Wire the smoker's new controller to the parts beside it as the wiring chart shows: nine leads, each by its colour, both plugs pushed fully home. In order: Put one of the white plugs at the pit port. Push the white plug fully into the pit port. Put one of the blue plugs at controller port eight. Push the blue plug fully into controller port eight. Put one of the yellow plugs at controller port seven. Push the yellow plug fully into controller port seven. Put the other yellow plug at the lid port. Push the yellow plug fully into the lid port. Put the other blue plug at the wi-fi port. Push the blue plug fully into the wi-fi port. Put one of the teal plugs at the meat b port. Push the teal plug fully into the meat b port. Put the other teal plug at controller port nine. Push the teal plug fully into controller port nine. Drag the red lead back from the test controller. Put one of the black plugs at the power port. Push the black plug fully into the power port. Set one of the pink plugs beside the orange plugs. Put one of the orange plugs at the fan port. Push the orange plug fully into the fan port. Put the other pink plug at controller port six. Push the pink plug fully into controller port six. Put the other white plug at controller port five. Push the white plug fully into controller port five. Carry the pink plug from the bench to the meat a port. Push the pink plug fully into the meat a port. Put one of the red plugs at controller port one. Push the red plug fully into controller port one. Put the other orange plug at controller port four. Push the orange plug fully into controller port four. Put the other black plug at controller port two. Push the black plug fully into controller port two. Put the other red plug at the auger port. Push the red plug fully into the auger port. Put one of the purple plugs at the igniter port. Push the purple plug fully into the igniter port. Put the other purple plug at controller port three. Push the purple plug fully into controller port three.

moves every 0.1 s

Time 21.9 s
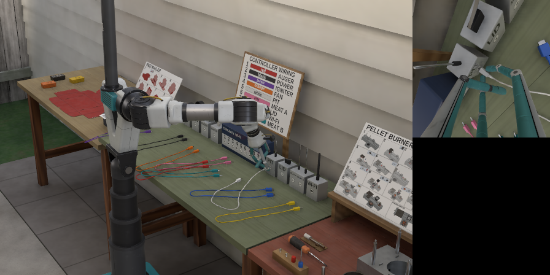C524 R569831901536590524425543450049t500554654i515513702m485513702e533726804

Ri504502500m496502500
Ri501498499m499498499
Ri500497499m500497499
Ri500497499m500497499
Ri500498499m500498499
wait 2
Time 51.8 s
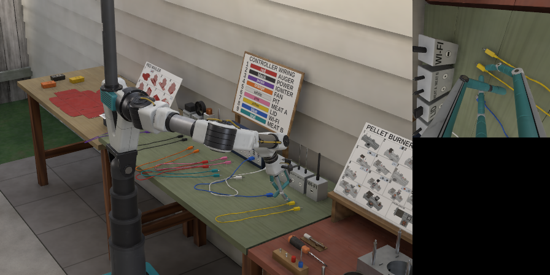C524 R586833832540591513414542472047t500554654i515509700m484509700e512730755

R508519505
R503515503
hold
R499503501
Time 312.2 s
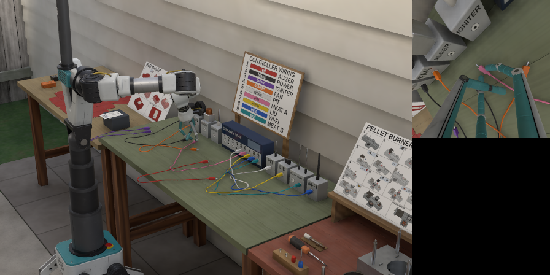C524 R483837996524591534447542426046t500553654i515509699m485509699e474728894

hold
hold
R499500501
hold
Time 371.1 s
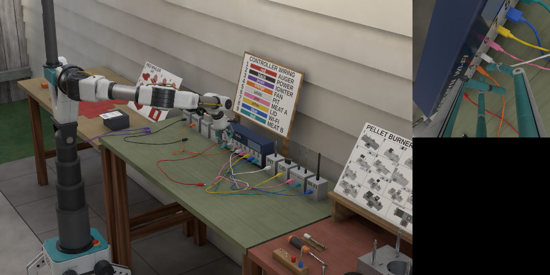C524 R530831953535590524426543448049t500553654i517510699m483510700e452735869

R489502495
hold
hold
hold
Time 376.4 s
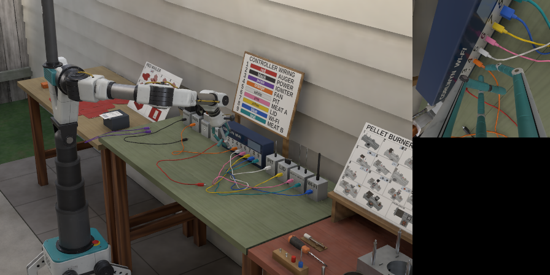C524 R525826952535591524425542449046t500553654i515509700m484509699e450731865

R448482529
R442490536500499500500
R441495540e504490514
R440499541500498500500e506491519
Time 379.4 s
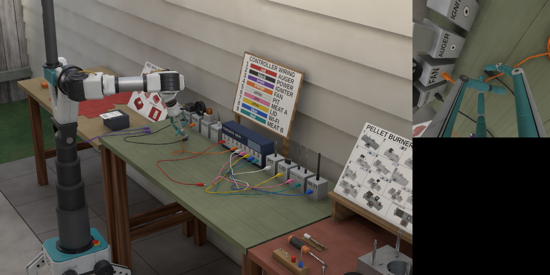C524 R472836999535591523424542451046t500553654i515509700m484509699e456731906

R490518496
R489510495
hold
hold
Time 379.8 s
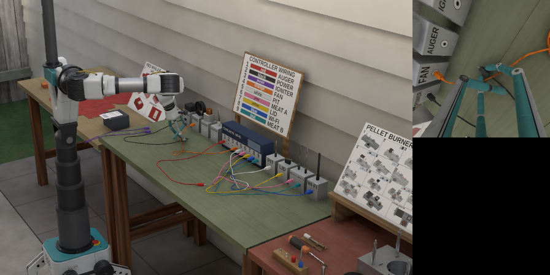C524 R470839999535591523423542452046t500553654i515509700m484507699e456733907

hold
hold
Ri494497501m506499501
hold
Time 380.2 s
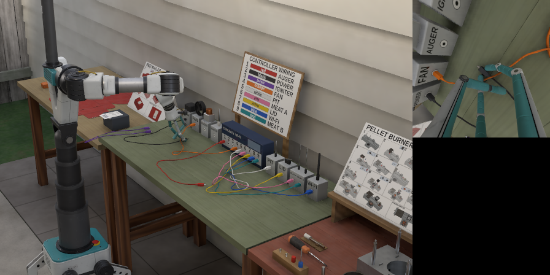C524 R470839999535591523423542452043t500553654i513508700m486506700e456734907

Ri493496500m507498501
Ri493496499m507497500
Ri491494498m510498499
Ri489495497m512498497
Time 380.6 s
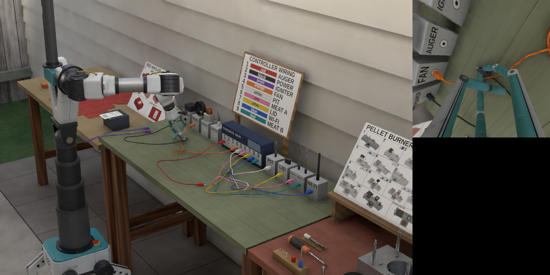C524 R470840999535591523423542452038t500553654i510504701m489503701e456734907

Ri487495495m515499495
Ri486497495m517501495
Ri485499495
Ri483501495
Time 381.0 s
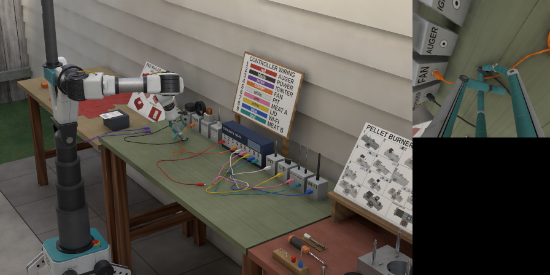C524 R470839999535591523423542452037t500553654i511504701m490504701e456734907

hold
hold
hold
R507498499
R516496498
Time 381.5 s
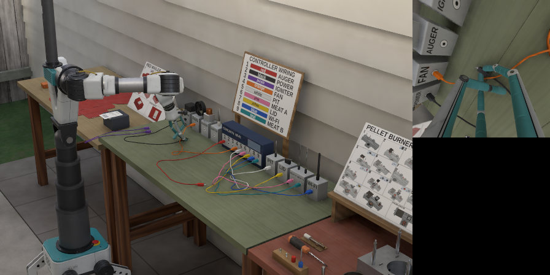C524 R470839999535591523423542451037t500553654i510505701m490505701e456734907

R524488497
R526477496
R523461493500499499500
R518451488e501475476
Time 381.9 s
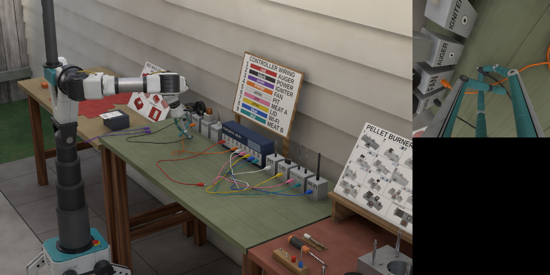C524 R478834999535591523423542452038t500553654i510505701m490505701e456731903

R520454475e499476465
R526466461e498483455
R533481449e496493445
R536492444500499500500e495501445
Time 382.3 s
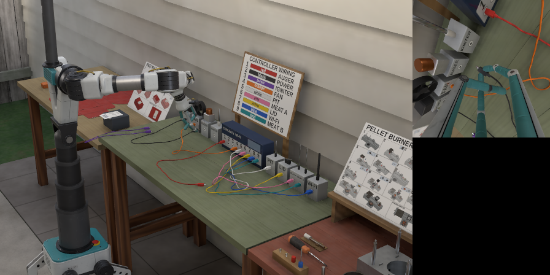C524 R486823991536590523424543451038t500553654i510506701m490505701e456725891

R538497442e493504446
R538499442e491506448
R538501442e489508450
R538503444500499500500e489508456
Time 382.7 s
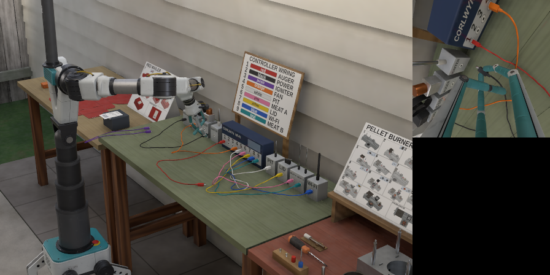C524 R498822973535590524424543450038t500553654i510506701m490505701e453726874

R540510456
R543517472
R540521492
R535521506499499499500
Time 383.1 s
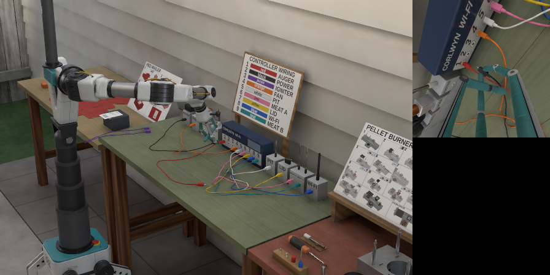C524 R511827962535591524425542450038t500553654i510506701m490505701e452730868

R527514513
R519508512
R511503509
hold
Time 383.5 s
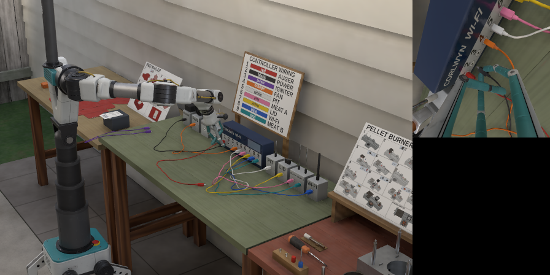C524 R519831965535591523425542449038t500553654i510506701m490505701e453733875

hold
hold
hold
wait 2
R501498501499499502500
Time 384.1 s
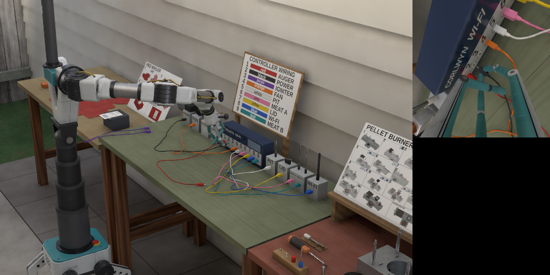C524 R520831966535591524425542449038t500553654i510506701m490505701e454733875

R503497503498498504500
R505497505
R505498507
R505498506
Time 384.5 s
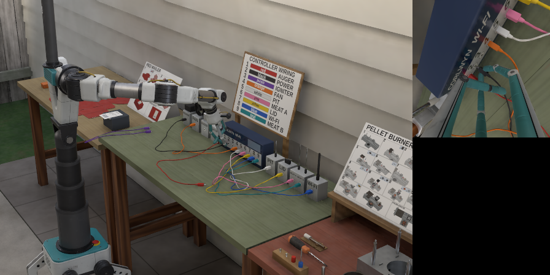C524 R521831967532592523425539447038t500553654i510506701m490505701e454734878

R505497505
R506496505
R506496506
R507496506
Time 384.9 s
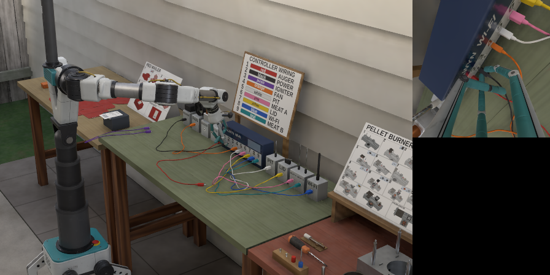C524 R523830968531592522425538447040t500553654i509509701m489508702e455734880

R506497506
hold
R503498503
R500499501
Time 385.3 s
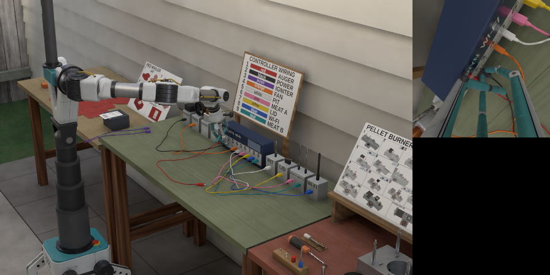C524 R524830969531592522425538447043t500553654i509512702m489511702e455735882

R498499500m514494495
hold
R498499500m514495496
Rm514496496
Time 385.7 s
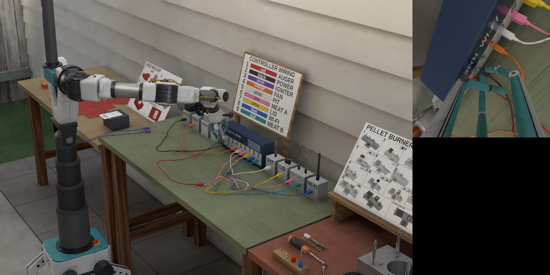C524 R523831968531592522425538447042t500553654i509511702m489509702e455735881

Ri484494495m514497496
hold
hold
Ri507504500m493504500
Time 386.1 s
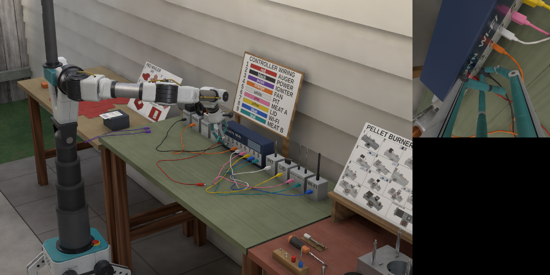C524 R523831968531592522425539447042t500553654i509510702m489509702e455735881

Ri506503500m494504500
Ri506503499m494503499
Ri504501499m497501499
Ri501499499m498499499
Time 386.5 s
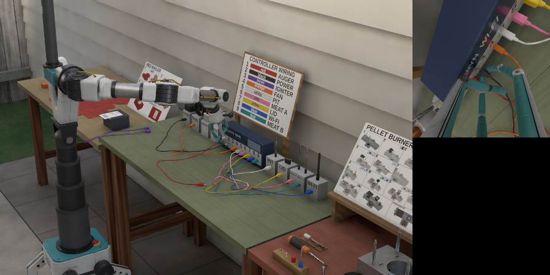C524 R523831969532592523425539447050t500553654i516514701m484512701e455735881

Ri499498500m499497500
Rm500496501
Rm501496501
Rm501500501
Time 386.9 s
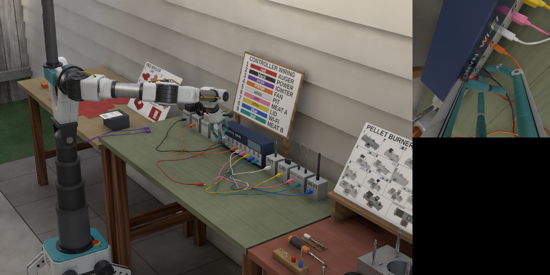C524 R523831969532592523425539447047t500553654i515512701m484509702e455735881

Ri501499500m501502500
Rm500502499
Ri502499499m499501498
hold
Rm499500499
hold
R495499498
R491499496500501499500
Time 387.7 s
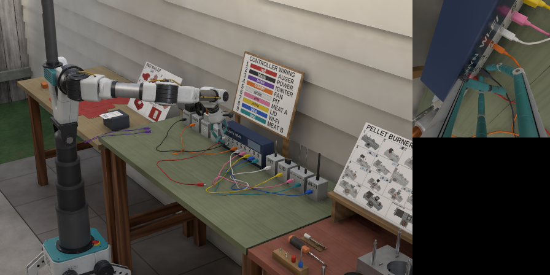C524 R523831968532592523425539447049t500553654i517511700m483510700e455735881

R486500493501501498500
R484501492
R485503492501501498500
R488503494501501498500
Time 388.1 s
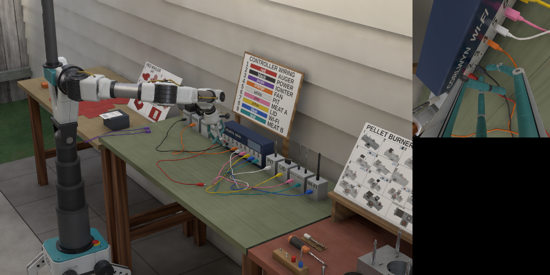C524 R520831966534591523425541448049t500553654i517511700m483510700e454734876

R492502497
hold
hold
hold
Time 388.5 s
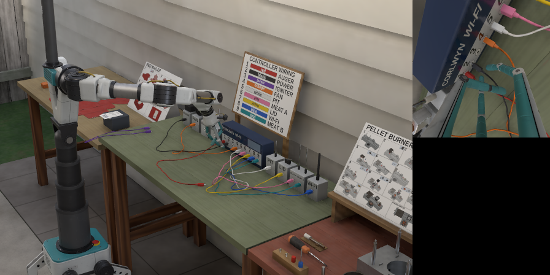C524 R518832965535591524425542449049t500553654i517511700m483510700e453734875

R498498500
hold
Ri489493500m511493500
Ri486491498m514491498
Rm512493498
Rm506497498
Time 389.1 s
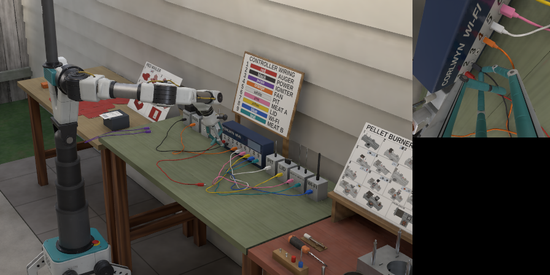C524 R518832965535591524425542449033t500553654i507504699m493503699e453734874

Ri493496497m508496497
Ri490494496m511495496
Ri488493495m514494495
Ri485492494m516493494
Ri483492493m518493493
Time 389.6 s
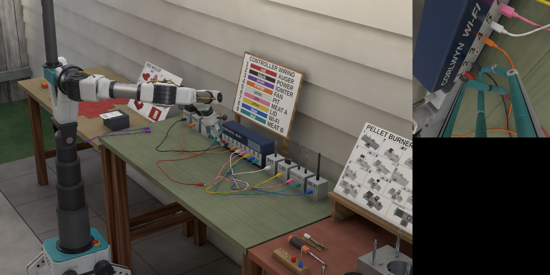C524 R518832965535591523425542449030t500553654i506501699m495501699e453734874

Ri480492492m519493492
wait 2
R502498503
R505497504
R507496506
R509495507i496500498m503500498
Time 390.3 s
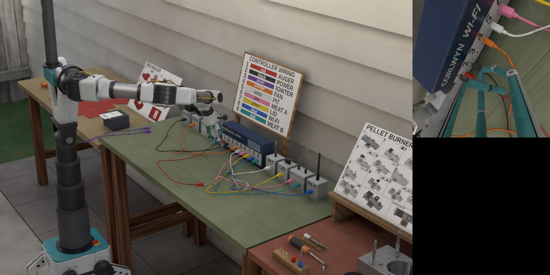C524 R518832965534591523425541449031t500553654i506503699m495503699e453734875

R509495508i494498497m505498497
R510496508i492494495m507493495
Ri490486493m510486494e502499508
R506498506i488478491m513478492
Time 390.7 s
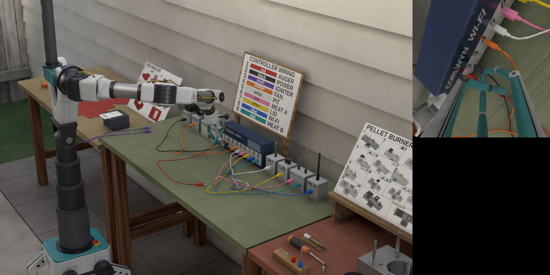C524 R520831966534591523425541448037t500553654i505510699m494510699e454734877

Ri488473490m512474492
R505498505
R501500502
R498500500
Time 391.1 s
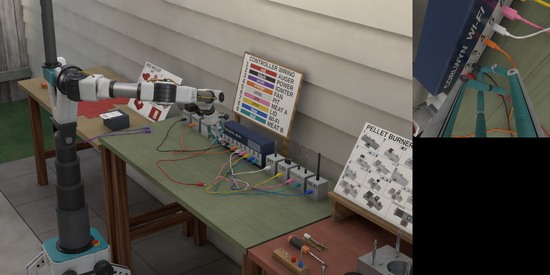C524 R519832966534591523425540448031t500553654i506500697m494501698e454733877

R498500500
hold
hold
hold
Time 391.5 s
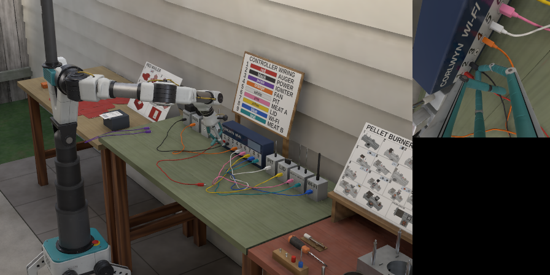C524 R518833965534591523425541448034t500553654i506494696m494494697e454733876

hold
Ri515509502m485509502
hold
Ri515508502m485508502
Ri509507501m490507501
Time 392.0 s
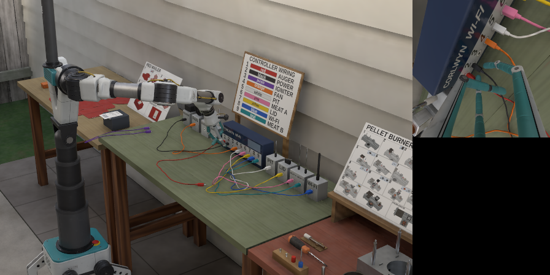C524 R519832966535591524425542449049t500553654i520502698m480503699e454733876

Ri499505501m501505501
Ri496503501m504507501
Ri495500501m509505502
Ri497500500m505501500
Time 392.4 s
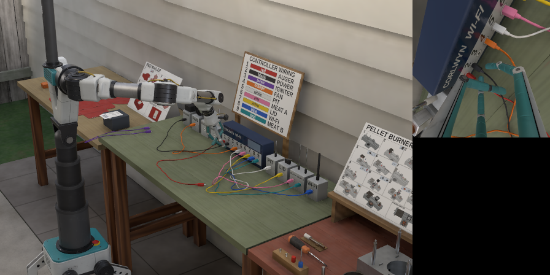C524 R519832966535591524425542449048t500553654i518507699m484510700e454733876

Ri498501500m501498499
Ri498502500
hold
hold
R496490498
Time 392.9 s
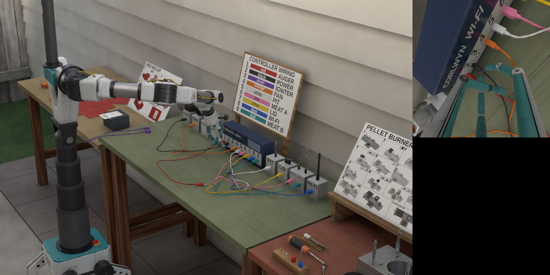C524 R519832966535591524425542449046t500553654i515509699m485508699e454733876

R492482495
R487473486500503500500
R482471475500507500500
R477475462500510500500
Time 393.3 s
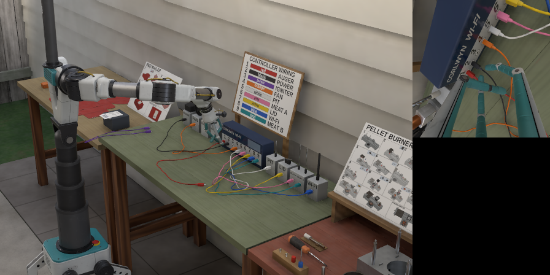C524 R517826962536591523424542451046t500553654i515509699m485508699e452730871

R474482450500512500500
R473489441500513500500
R473494437500513501500
R473498436499514501500
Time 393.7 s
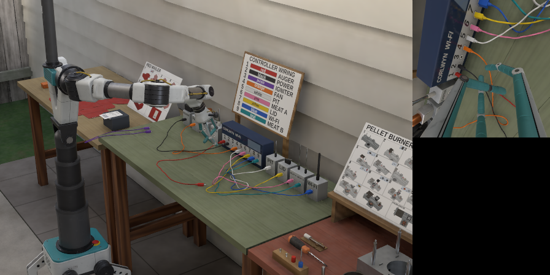C524 R509822945539590518418543461046t500553654i515509699m485508699e446727855

R473499436499514501500e469501449
R473500436499514500500
R473500436499513500500
R473500436500513500500
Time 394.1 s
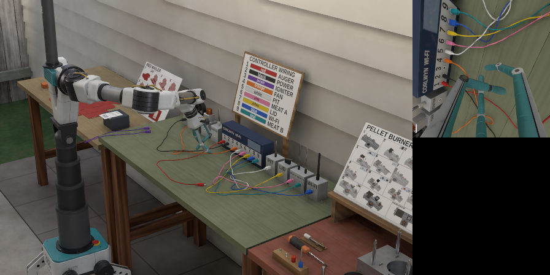C524 R502822924541591512413543474046t500553654i515509699m485508699e436728839

R473500436500513500500
R473499436500514500500
R473499436499514501500
R473500436499514501500
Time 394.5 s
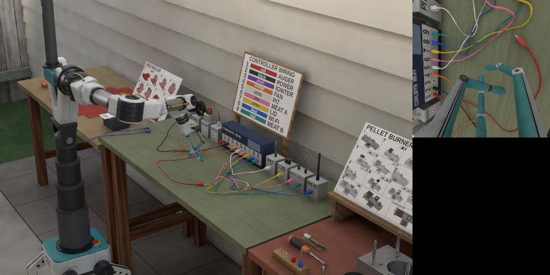C524 R494822904542590507411543486046t500553654i515509699m485508699e422732824

R474501436499514501500
R474504437500514500500
R476508440500513500500
R484515450500510500500e459512480
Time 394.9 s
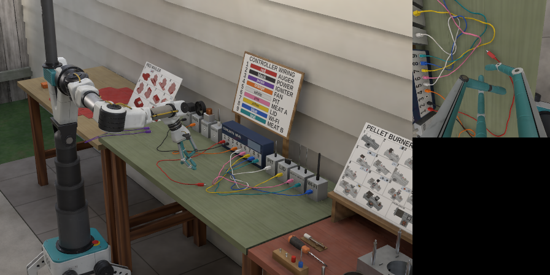C524 R486823883542591501409542500046t500553654i515509699m485508699e406737812

R493521463499507500500e475508488
R501522479e491506496
R505519490e501501500
R504512496
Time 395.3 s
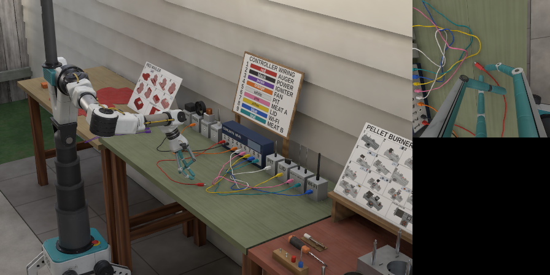C524 R486830874542591498409542505046t500553654i515509699m485508699e400739810

hold
hold
hold
hold
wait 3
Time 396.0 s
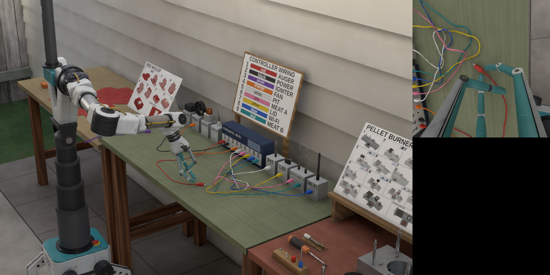C524 R486832873542591497409542505046t500553654i515509699m485508699e401738810

R499498501
R499498502
hold
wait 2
R507502504500501500500
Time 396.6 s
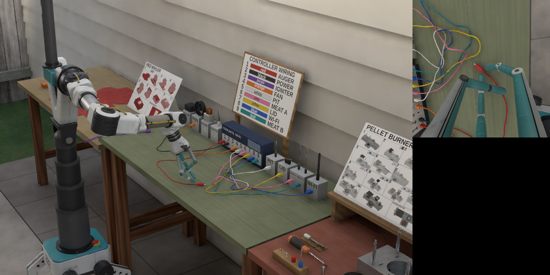C524 R487832874542591497409542505046t500553654i515509699m485508699e401738810

R514506508501503500500
R518514509
R515520508500503500500
R509520505
